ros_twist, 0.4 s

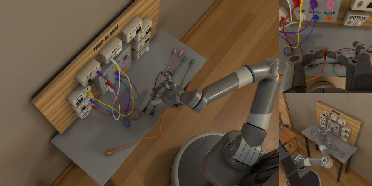R 566 84 127, 74 10 -67, 13 -99 0, 5, tips 0 -16 159, 30 94 176, 0 13 161, -30 95 176. Base. Camera 234 574 1490, 26 -28 -92, -70 -71 3

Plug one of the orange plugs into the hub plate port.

twist: {linear: {x: 0.271, y: 0.004, z: -0.051}, angular: {x: 0.02, y: -0.25, z: -0.03}}
gripper: {position: 0.000}
thumb: {thumb_x: 0.000, thumb_y: 0.000, thumb_z: 0.000}
index: {index_x: 0.000, index_y: 0.000, index_z: 0.000}
middle: {middle_x: 0.000, middle_y: 0.000, middle_z: 0.000}
ring: {ring_x: 0.000, ring_y: 0.000, ring_z: 0.000}
cmd_vel: {linear: {x: 0.000, y: 0.000}, angular: {z: 0.000}}
